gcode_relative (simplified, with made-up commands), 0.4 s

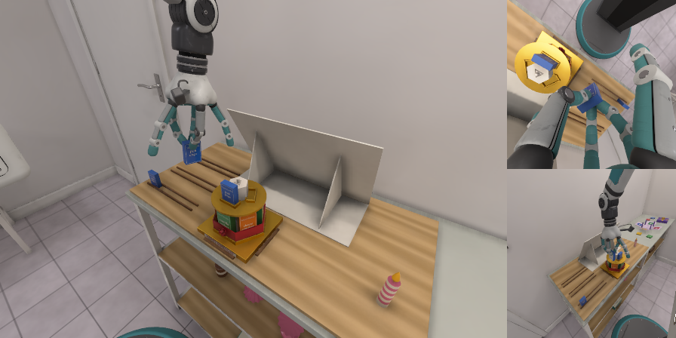R 436 -89 262, -18 9 -98, 39 92 1, 14, tips 0 -14 147, 89 -29 145, 9 13 146, -9 12 147, -90 -29 145. Base. Camera 107 -462 497, 71 44 -55, 52 -86 -2

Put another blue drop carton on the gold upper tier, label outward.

G91 G1 X7.0 Y-83.4 Z15.1 A0.5 B1.2 C28.6 S0.4
